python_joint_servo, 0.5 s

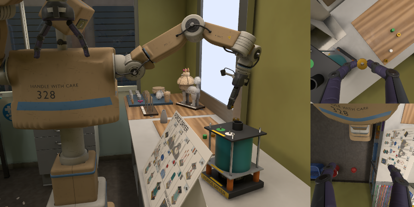R joints 152 -18 -127 47 48 107 -169, 281 46 524, 0 0 -100, 0 100 0, 126, tips 0 -74 146, 0 74 147. L joints -16 128 -47 64 -63 68 23, 117 688 274, -16 -22 -96, -80 60 0, 19, tips 0 18 145, 0 -17 146. Torso joints 531. Base. Camera 1141 190 576, -95 16 -26, 17 99 -2
right.servo_j([2.657, -0.316, -2.221, 0.818, 0.838, 1.870, -2.958])
right.gripper.move(0.126)
right.move_thumb(0.000, -0.074, 0.146)
right.move_index(0.000, 0.074, 0.147)
left.servo_j([-0.286, 2.238, -0.820, 1.126, -1.104, 1.189, 0.405])
left.gripper.move(0.019)
left.move_thumb(0.000, 0.018, 0.145)
left.move_index(0.000, -0.017, 0.146)
torso.move(0.531)
base.move(0.000, 0.000, 0.000)

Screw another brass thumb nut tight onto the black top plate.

right.servo_j([2.657, -0.316, -2.220, 0.819, 0.838, 1.870, -2.957])
left.servo_j([-0.255, 2.235, -0.514, 1.119, -1.227, 1.186, 1.202])
left.gripper.move(0.004)
left.move_thumb(0.000, 0.001, 0.138)
left.move_index(0.000, 0.007, 0.136)
